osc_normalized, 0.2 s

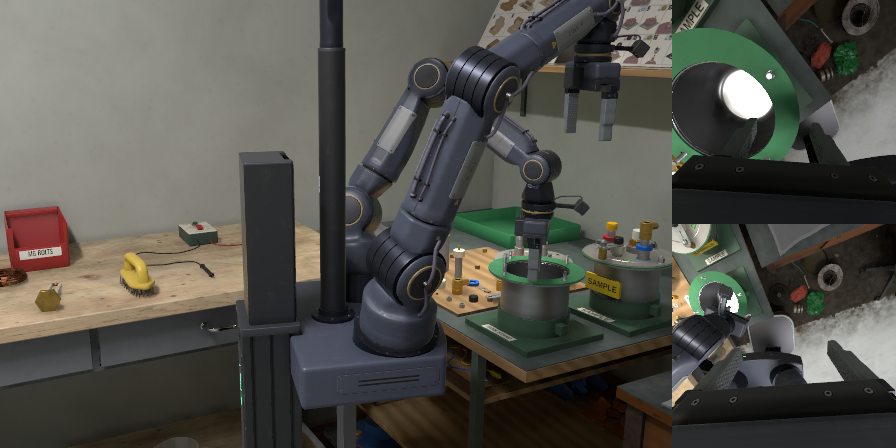R 413 -163 495, 0 0 -100, 0 -100 0, 110. L 413 3 176, 0 0 -100, -51 -86 0, 68. Base. Camera -293 -1360 655, 19 95 -25, 98 -20 -1

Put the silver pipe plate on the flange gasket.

[-0.001, -0.002, 0.000, 0.000, 0.000, 0.000, -1.00, 0.101, 0.183, 0.171, 0.000, -0.001, -0.091, -0.24, 0.000, 0.000, 0.000]
